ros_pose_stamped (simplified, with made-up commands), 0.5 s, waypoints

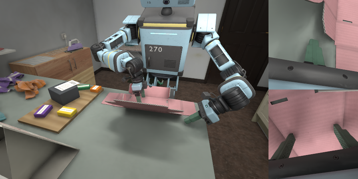R 480 -49 866, -2 20 -98, -100 -9 0, 90. L 585 198 869, 8 -72 -69, -100 -8 -4, 0. Base. Camera 1114 113 1305, -83 -27 -49, -31 95 -1
right_pose: {position: {x: 0.4802, y: -0.0491, z: 0.8664}, orientation: {x: -0.733, y: 0.672, z: 0.076, w: 0.070}}
right_gripper: {position: 0.0903}
left_pose: {position: {x: 0.5855, y: 0.1981, z: 0.8690}, orientation: {x: 0.670, y: -0.629, z: 0.299, w: 0.255}}
left_gripper: {position: 0.0000}
base: {forward: 0.0000, left: 0.0000, turn_left: 0.000}

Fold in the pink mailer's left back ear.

right_pose: {position: {x: 0.4793, y: -0.0499, z: 0.8524}, orientation: {x: -0.733, y: 0.672, z: 0.079, w: 0.068}}
right_gripper: {position: 0.0904}
left_pose: {position: {x: 0.5306, y: 0.1253, z: 0.9044}, orientation: {x: 0.652, y: -0.647, z: 0.341, w: 0.201}}
left_gripper: {position: 0.0004}
base: {forward: 0.0000, left: 0.0001, turn_left: 0.000}
